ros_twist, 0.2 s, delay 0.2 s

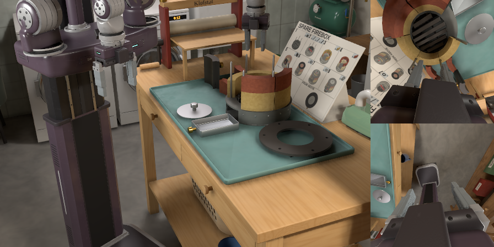R 327 -124 304, 0 0 -100, 0 -100 0, 94. L 295 529 249, 1 1 -100, -88 -48 -1, 46. Base. Camera 1361 -828 792, -66 61 -45, 69 72 -4

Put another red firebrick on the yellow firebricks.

right_twist: {linear: {x: -0.002, y: 0.000, z: 0.001}, angular: {x: 0.00, y: 0.00, z: 0.00}}
right_gripper: {position: 0.094}
left_twist: {linear: {x: -0.216, y: 0.031, z: -0.092}, angular: {x: -0.01, y: 0.00, z: 0.77}}
left_gripper: {position: 0.046}
cmd_vel: {linear: {x: 0.000, y: 0.000}, angular: {z: 0.00}}
